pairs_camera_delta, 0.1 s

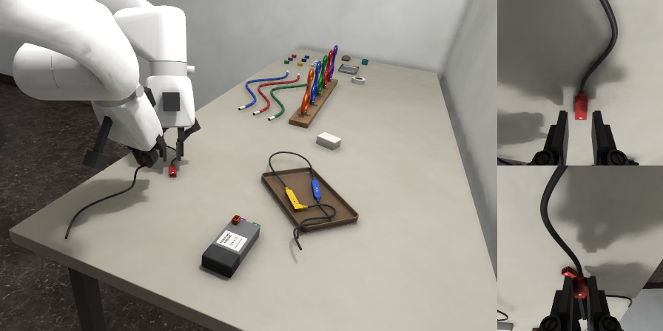R -198 -24 677, 8 62 78, -90 -29 32, 13. L -165 -36 758, -1 98 19, 96 -5 27, 22. Camera 417, 10 -86 -50

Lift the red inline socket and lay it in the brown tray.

R: position x=+0 y=+0 z=+0 grip=-13 | L: position x=-1 y=+13 z=+8 rotation rx=-0.1 ry=+0.3 rz=+0.2
